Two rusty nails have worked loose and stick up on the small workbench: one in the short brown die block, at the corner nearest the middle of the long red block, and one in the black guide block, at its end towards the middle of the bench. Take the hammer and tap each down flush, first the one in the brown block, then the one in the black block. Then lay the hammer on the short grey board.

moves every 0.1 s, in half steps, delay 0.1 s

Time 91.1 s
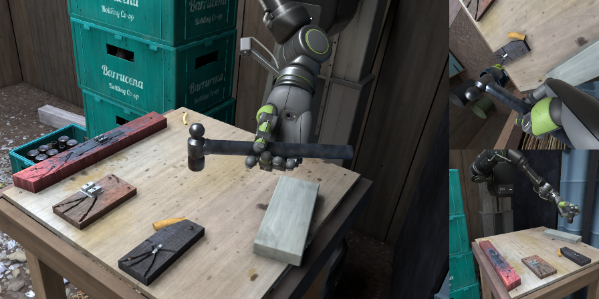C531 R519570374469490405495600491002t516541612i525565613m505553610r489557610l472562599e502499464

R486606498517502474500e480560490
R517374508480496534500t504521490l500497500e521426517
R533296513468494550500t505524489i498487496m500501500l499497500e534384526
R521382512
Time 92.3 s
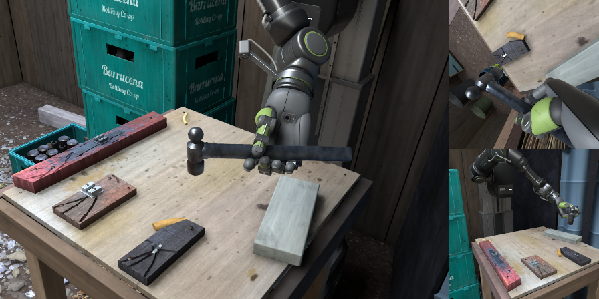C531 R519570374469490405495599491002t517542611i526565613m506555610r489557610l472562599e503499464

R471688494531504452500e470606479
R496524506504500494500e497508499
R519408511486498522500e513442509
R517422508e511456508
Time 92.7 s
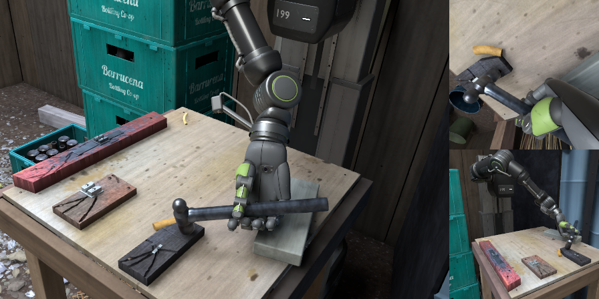C531 R515594372467509406515599504002t516541611i526564613m506555610r489557610l472563600e499512461

R506476504496500506500e505486502
hold
hold
R501496502
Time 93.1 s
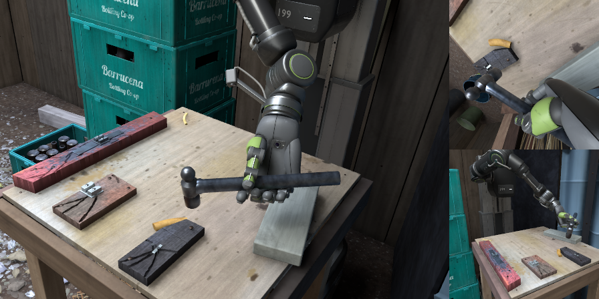C531 R517585373467501405508600499003t517541612i526565613m506555610r489557610l472562599e500507462

Rt504522489i497484495l501498500
R504488503497500504500
R504476503491498504500
R507458506486498507500t504520491i498482495
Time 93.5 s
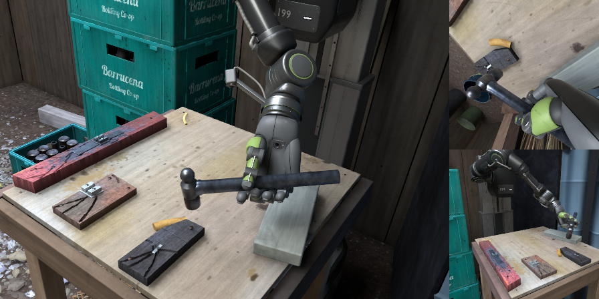C531 R517584373467500406507600498002t517542611i525566613m506555610r489557610l472561599e500506462

R508442507478498510500i499483495
R511440508476498511500
R508450507480498509500
R496532502498500490500
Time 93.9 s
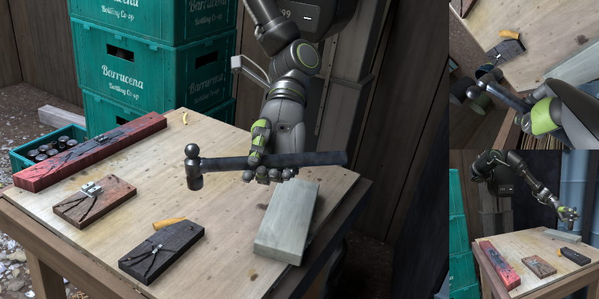C531 R518574374469486406502599485003t518541611i525566613m506555610r489557610l473561599e499503463

R478666495522502454500e468600484
R475682499528502451500t503522490i498482495e471608485
R500494504501500502500i498483495e503492501
R527320510474496548500t505524488l500499500e535388517
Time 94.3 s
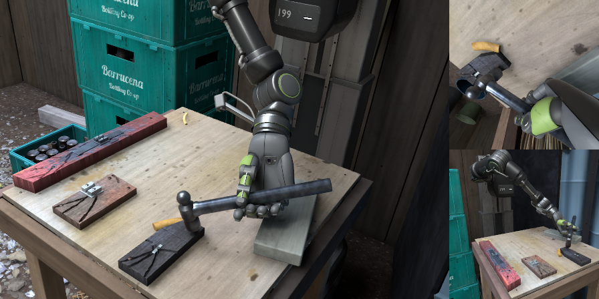C531 R515596374467499406522597492003t516540612i525564613m506555610r489557610l473563599e495516462

R529328510475496545500
R511460508495500513500
R481626493520504468500t504521490l499498500
R467718491534504442500e462632480
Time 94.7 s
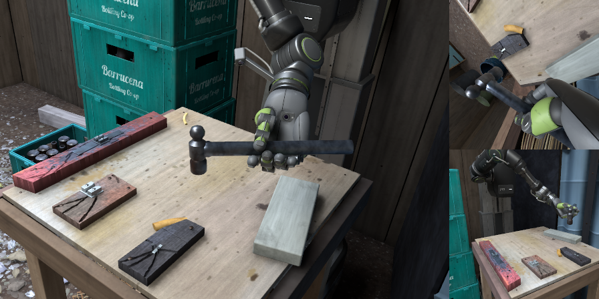C531 R519571376470481406501598480003t517542611i524566613m506555610r489557610l473563599e499502464

R487582500514502478500e486546493
R519358508478496537500e526412512
R535304512471496551500t505527488i499488496e537384518
R520394510485498529500t503524488i499485495l500498500e525442510
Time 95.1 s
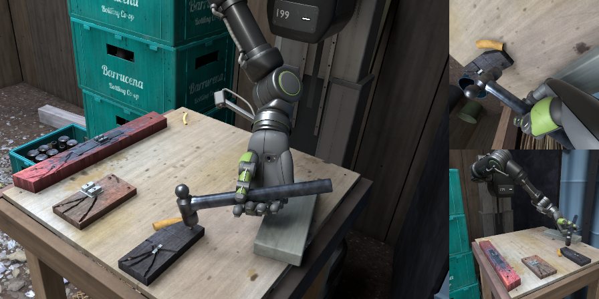C531 R516584374468491406512598486004t518540612i524564613m506555611r489557610l472562599e497508462

R493564499510502484500e489538492
R468704489531504443500t503524489e461620483
R476658496524502458500e471590490
R507440506491498518500e512460506
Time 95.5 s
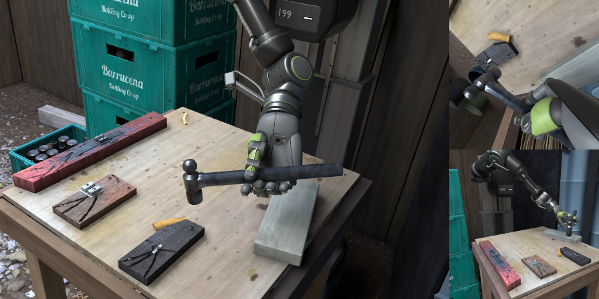C531 R517589374467495406517598489003t518540612i524564613m506555610r489557610l472561599e496512462

R533306513471496551500t505527487i499488496e537382518
R527344510478498542500t503524488i499484495
R504492503499502503500
R476652491523504460500
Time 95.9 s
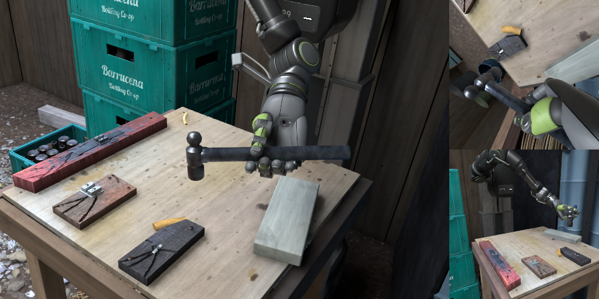C531 R520571375471481406500598480003t518540612i525565613m506555611r489557610l472561599e500501464

R468706493532504445500e462620485
R493540503506500490500e495516498
R524330509474496543500e532396516
R534310511472496549500i498487496
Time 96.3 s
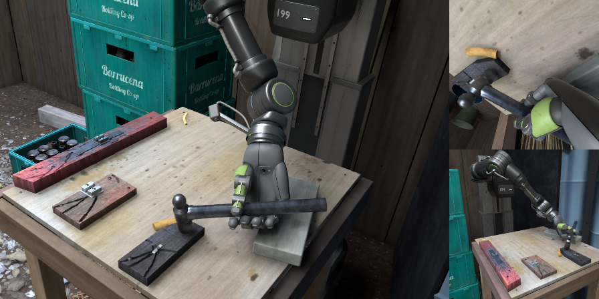C531 R515595374466499406520598491004t517539612i525563613m506555611r489557610l473563600e496515461

R517422508t503524489
R487594495515502475500
R466716489534504440500i499485495e457632480
R480622500520502466500e478568491
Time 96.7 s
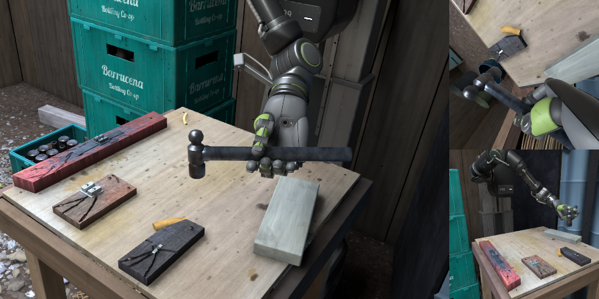C531 R518578375469486406507598483004t518540612i524564613m506555610r489557610l472561599e498505463

R514396507485496529500e521436508
R535300512470494554500t505528487i498490497e540380519
R525366510480498536500t502525488i498486495
R498528501504502494500
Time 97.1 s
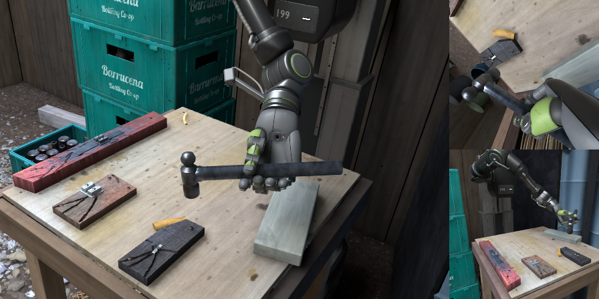C531 R518575375470484406504598482004t518539612i525563613m506555610r489557610l473562599e499503463

R471678490528504451500
R471686496529504449500e463608487
R500492504499500503500e503490501
R529316510472496549500e538388515
